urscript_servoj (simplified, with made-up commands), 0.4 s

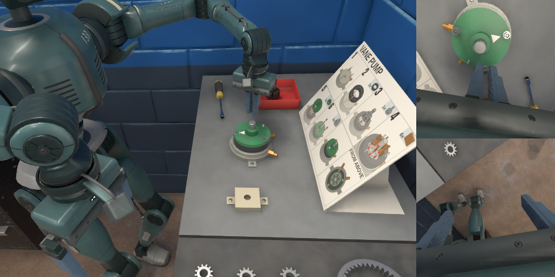R joints -25 128 31 116 -59 76 -139, 385 -287 245, 0 0 -100, 0 -100 0, 110. L joints 95 52 -98 99 93 -85 126, 475 258 126, 0 -1 -100, -98 19 0, 9. Torso joints 427. Base. Camera 639 -440 636, -31 69 -66, 93 37 -6
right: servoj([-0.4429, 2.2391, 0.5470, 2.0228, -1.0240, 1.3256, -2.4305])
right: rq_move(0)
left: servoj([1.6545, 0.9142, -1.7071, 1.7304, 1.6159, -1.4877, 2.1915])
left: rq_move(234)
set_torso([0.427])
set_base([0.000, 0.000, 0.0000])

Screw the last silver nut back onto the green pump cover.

right: servoj([-0.4439, 2.2394, 0.5465, 2.0241, -1.0249, 1.3241, -2.4296])
left: servoj([1.6424, 0.8535, -1.7273, 1.5740, 1.6233, -1.4612, 2.7844])
left: rq_move(254)
set_base([0.000, 0.000, -0.0001])
